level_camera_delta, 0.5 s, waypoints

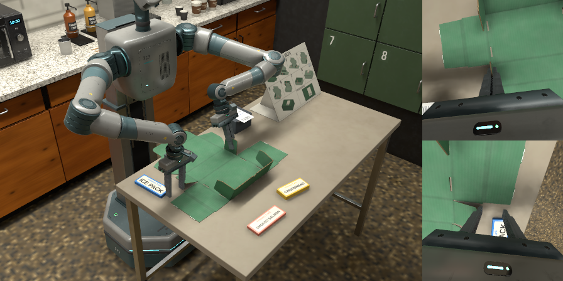R -134 1134 1282, -3 100 -3, -68 -5 -73, 59. L 105 1115 1557, 27 93 -25, -68 0 -74, 2. Base. Camera 1155, 0 57 82, 100 -1 0

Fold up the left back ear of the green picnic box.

R540460550500500500501 L500500499500500500498 B500500500
